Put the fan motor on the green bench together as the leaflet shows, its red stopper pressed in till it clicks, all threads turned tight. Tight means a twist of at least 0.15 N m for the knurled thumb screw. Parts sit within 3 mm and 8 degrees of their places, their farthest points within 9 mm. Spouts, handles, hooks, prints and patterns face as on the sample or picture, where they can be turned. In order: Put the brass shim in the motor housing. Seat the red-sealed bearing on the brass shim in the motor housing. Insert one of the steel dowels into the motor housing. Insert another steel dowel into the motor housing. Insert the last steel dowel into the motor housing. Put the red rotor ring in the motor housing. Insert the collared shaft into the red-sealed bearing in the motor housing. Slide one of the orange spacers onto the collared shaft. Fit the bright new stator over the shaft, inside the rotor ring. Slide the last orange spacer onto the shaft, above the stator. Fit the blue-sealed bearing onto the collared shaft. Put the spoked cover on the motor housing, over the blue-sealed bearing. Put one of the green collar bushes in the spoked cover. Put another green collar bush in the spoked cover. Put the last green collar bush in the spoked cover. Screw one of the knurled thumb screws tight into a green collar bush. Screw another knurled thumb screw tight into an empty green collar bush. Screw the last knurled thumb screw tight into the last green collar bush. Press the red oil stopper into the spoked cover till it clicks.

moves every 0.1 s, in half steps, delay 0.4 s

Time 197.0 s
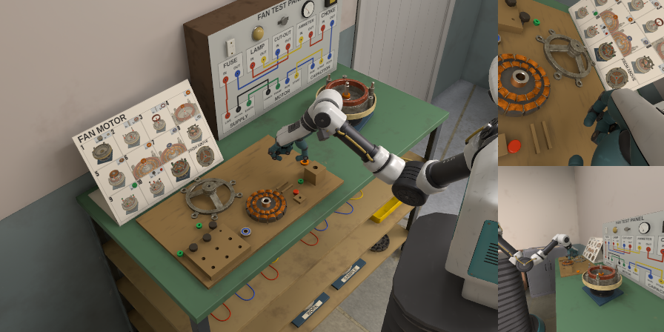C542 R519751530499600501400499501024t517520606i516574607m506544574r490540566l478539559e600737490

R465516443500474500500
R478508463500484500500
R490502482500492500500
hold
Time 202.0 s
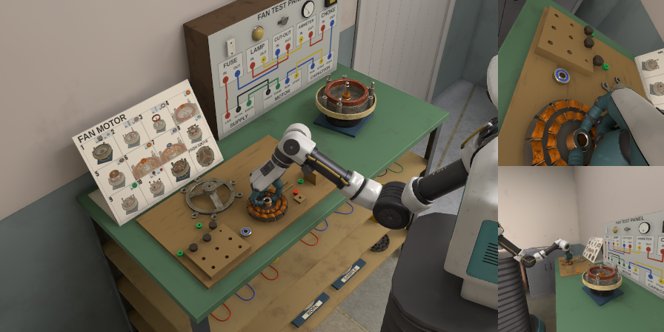C542 R502765505500600500408500461011t519528608i518563609m506545563r490543556l478542551e585737472

hold
hold
hold
R501474498
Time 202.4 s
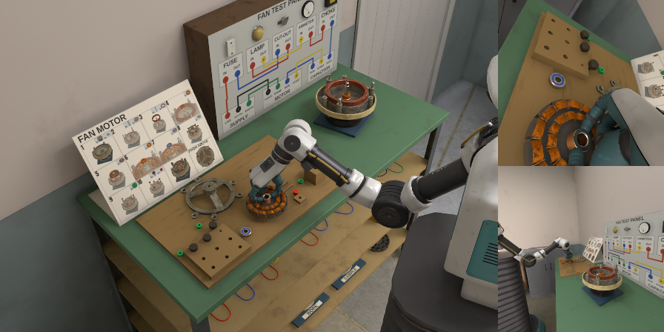C542 R502761505500600501408500460011t518528608i517563609m506545563r490543556l478542551e584736472

R505462503500504500500
R520450524500514500500
R540450550500524500500
R555452571500534500500
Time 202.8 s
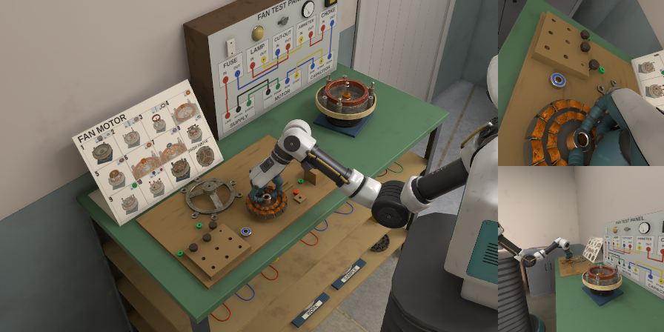C542 R502762505500600501408500460011t519528608i517563609m506545563r490543556l478542551e584736472

R559456581500538500500
R559456583500540500500
R560454582500540500500
R561454580500538500500
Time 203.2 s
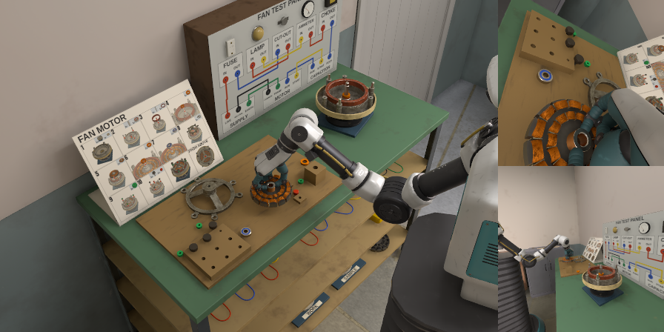C542 R507754512500600501404500471011t518528608i517563609m506545563r490543556l478542551e587736476

R562454583500538500500
R562456583501540498500
R562456583501540498500
R560454582500540500500
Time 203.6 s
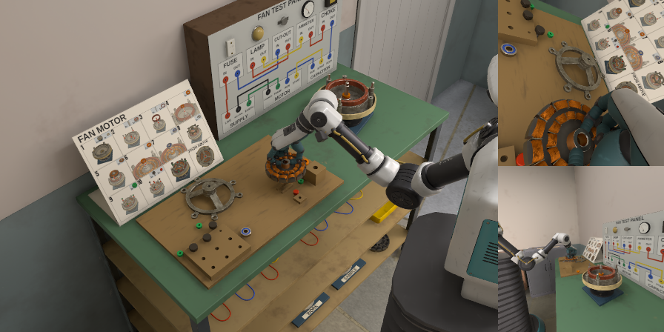C542 R517748527500600500400500496011t519528608i517563610m506545563r490543556l478542551e597737488

R560454582502540501500
R562454583503540499500t500523486i506476482
R560456582501538498500
R560454582500538500500
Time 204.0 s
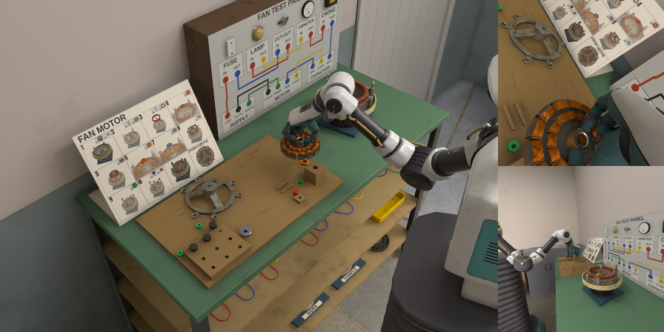C542 R531741547500600500404500526011t519528608i517563610m506545563r490543556l478542551e610733501

R560454582502540501500
R560454582502540501500
R562456583501540498500
R560454582501540498500
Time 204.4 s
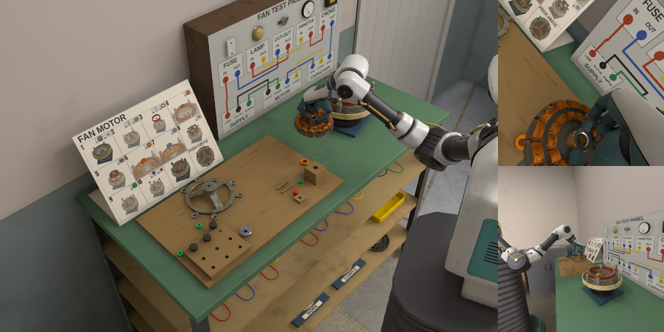C542 R543734564501600500414501552011t518528608i517563610m506545563r490543556l478542551e620726512

R561454580501540498500
R561454580502540501500
R563454581502538501500
R561456580503538499500
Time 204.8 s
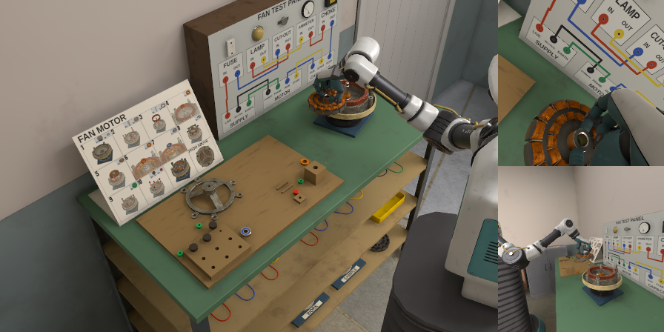C542 R555727582501600500432500574011t518528608i517563610m506545563r490543556l478542551e627717519

R559464576501538498500
R548492563500536500500
R539520547502530501500
R520532524503520499500
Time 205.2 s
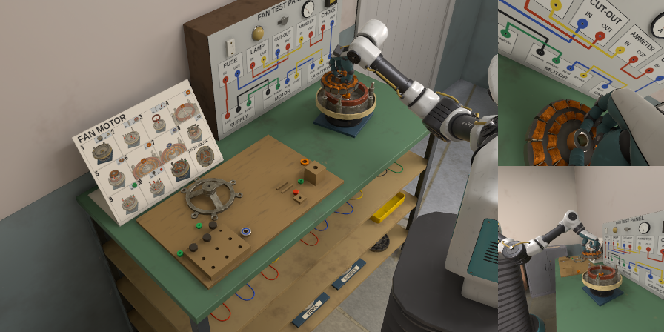C542 R567720600500600500455500589011t518528608i517563610m506545563r490543556l478542551e627710524

R510526506
R501508494
R500496493
R500486493500500500500
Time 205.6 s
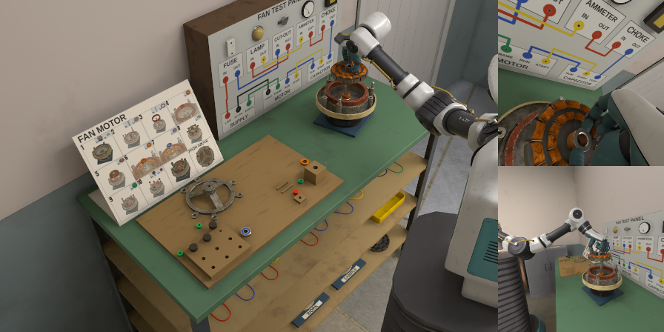C542 R576722613500600500477500597011t517528608i517563610m506545563r490543556l478542551e621705525

R501488494t500522486i506476481
hold
R500490496
R498494496
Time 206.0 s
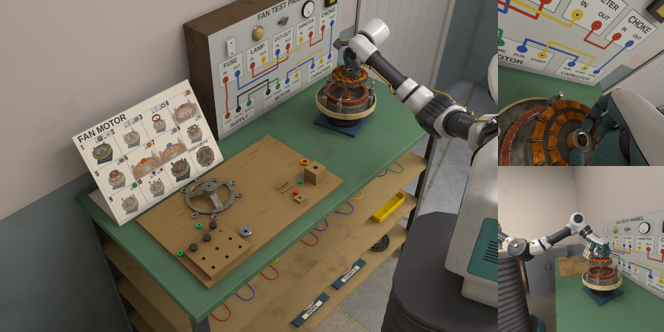C542 R576726614501600501479499598011t517528608i517563610m506545563r490543556l478542551e621707525

R498496496
R498498496
R499498497
R500500496
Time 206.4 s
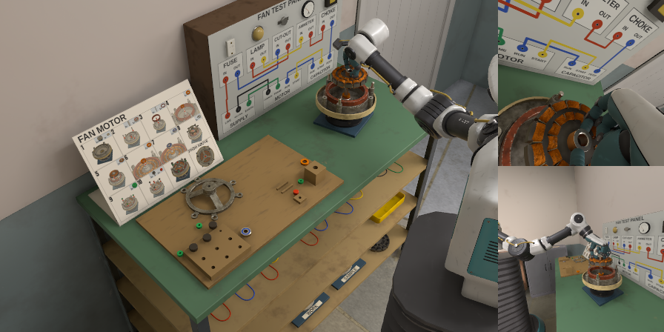C542 R576727614501600500479500598011t517528608i517564610m506545563r490543556l478542551e621707525

R500498496
R501498494
R503498495
R503498495
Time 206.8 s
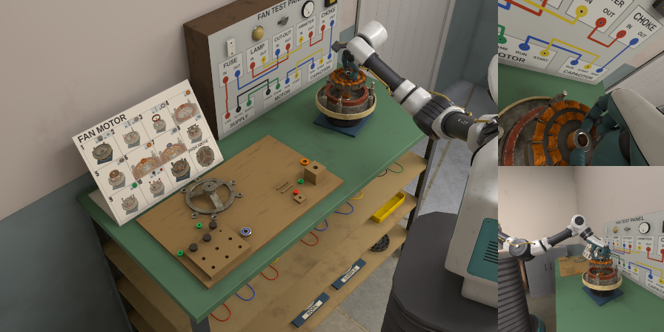C542 R575729614501600500479500598011t517528608i517564610m506545563r490543556l478542551e620708524

R502498497
R500500496
R501500494
R503500495
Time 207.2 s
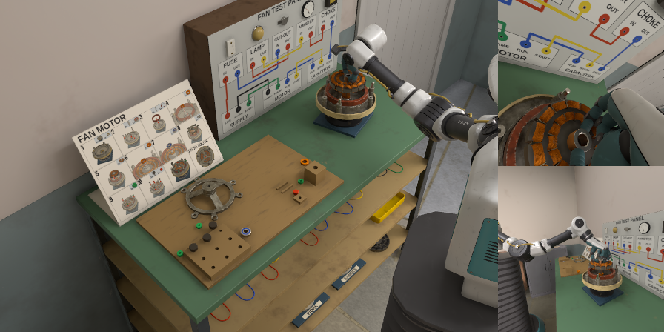C542 R575731614501600500479500598011t517528608i517564610m506545563r490543556l478542551e620709524

R503500495
R502504497
R502506497
R502506497
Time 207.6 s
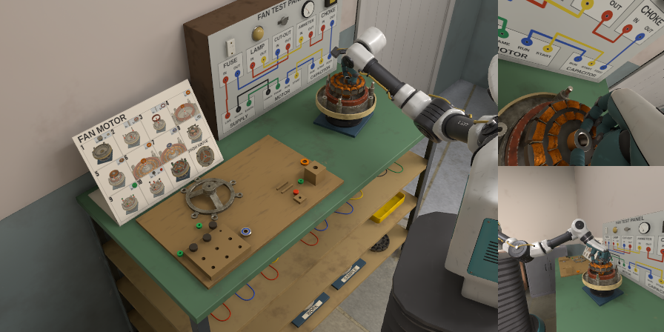C542 R575733614501600500479500598011t517528608i517564610m506545563r490543556l478542551e620710523

R500506496
R500508496
R503506495
R503504495
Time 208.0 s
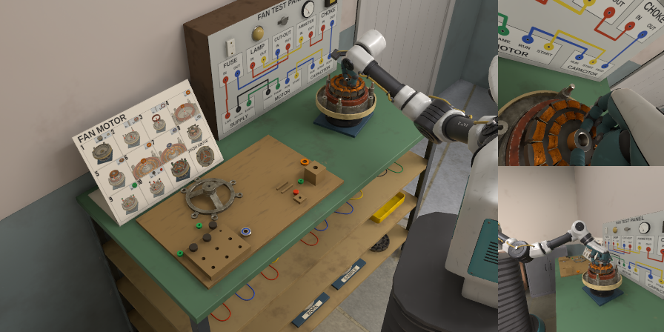C542 R575736614501600500479500598011t517528608i517564610m506545563r490543556l478542551e620710523

R502502497
R500504496
R500504496
R502504497
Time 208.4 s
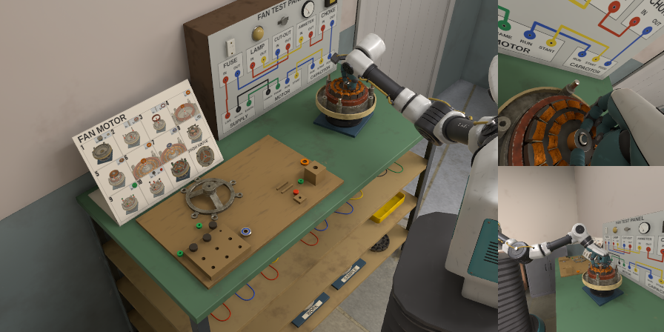C542 R575739614501600500479500598011t517528608i517564610m506545563r490543556l478542551e621711522

R502502497
R502502497
R502502497
R502504497
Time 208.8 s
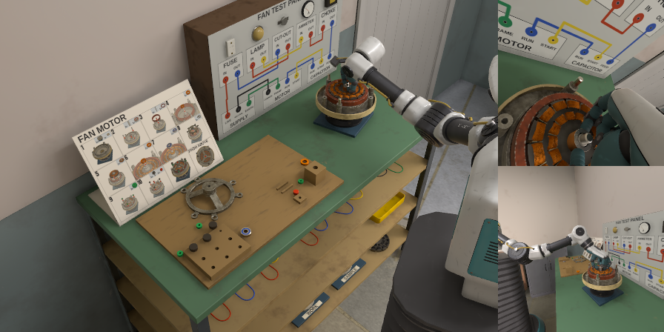C542 R575741614501600500479500598011t517528608i517564610m506545563r490543556l478542551e621712522

R502510497
R502514497
R501494498500500500500
hold
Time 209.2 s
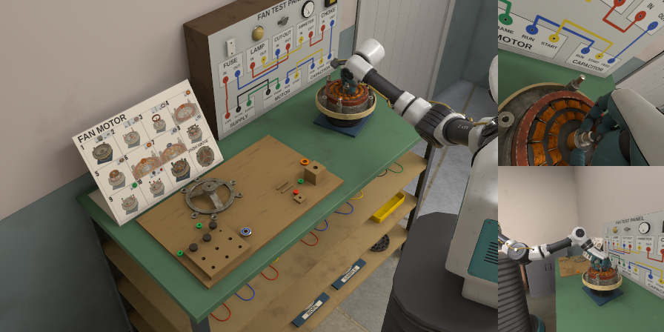C542 R575743614501600501479499598011t517528608i517564609m506545563r490543556l478542551e621713522

hold
hold
hold
hold
